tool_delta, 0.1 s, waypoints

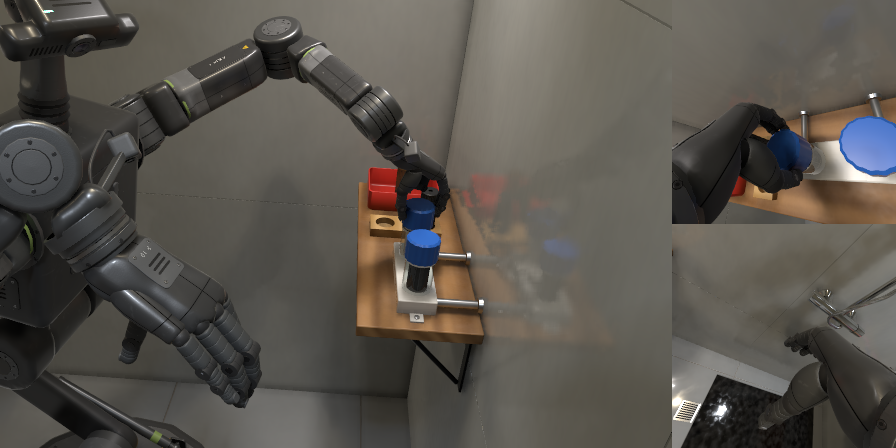R -113 413 419, 0 100 0, 98 0 -19, 96, tips 15 -12 123, 21 106 124, 4 106 125, -13 107 122, -28 104 102. L 188 560 989, 0 100 0, -92 0 -38, 53, tips 16 -12 124, 24 -80 126, 6 -80 125, -10 -41 57, -22 -41 52. Base. Camera 688, 3 52 86, 100 -6 0

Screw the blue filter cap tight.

R500500500500500500500 L500500501500501574485t500485498i499506500m500506499r500500500l500500500 B500499500
